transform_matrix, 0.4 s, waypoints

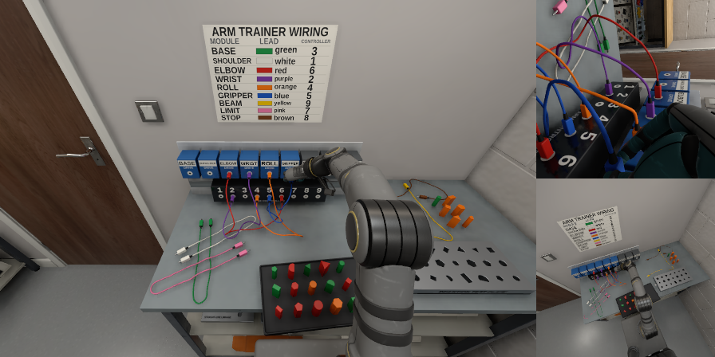R 605 70 184, 62 0 -78, 1 100 0, 2, tips 13 30 104, 13 50 105, 5 38 52. Base. Camera 25 158 667, 77 -1 -63, -1 -100 0
matrix: -0.781 0.006 0.624 0.605 0.003 1.000 -0.005 0.070 -0.624 -0.001 -0.781 0.184; gripper: 0.002; thumb: 0.013 0.030 0.104; index: 0.013 0.050 0.105; middle: 0.005 0.038 0.052
base: 0.000 0.000 0.000

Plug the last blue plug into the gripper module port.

matrix: -0.776 -0.018 0.631 0.615 -0.014 1.000 0.012 0.073 -0.631 0.000 -0.776 0.181; gripper: 0.000; thumb: 0.014 0.040 0.101; index: 0.015 0.038 0.101
